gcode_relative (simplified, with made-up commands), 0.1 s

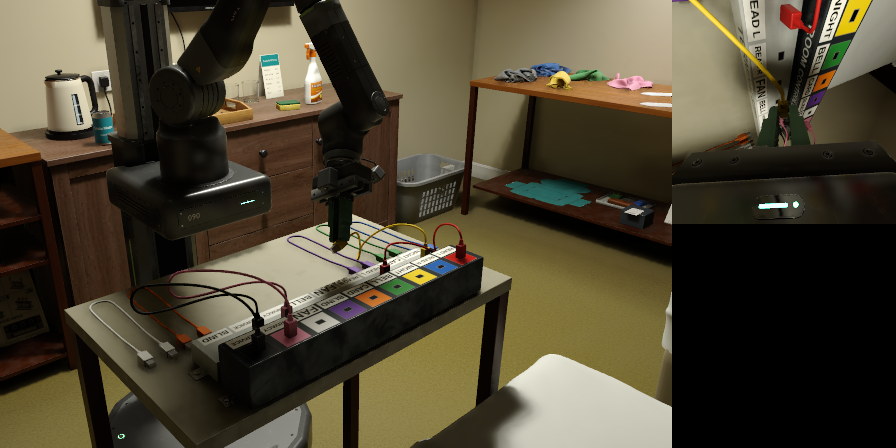R 486 44 126, 48 -47 -74, 87 17 46, 12. Base. Camera 1253 -632 566, -70 61 -38, 66 75 0

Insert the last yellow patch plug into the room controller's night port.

G91 G1 X9.8 Y4.3 Z0.2 A6.2 B-1.3 C1.8 S0.0
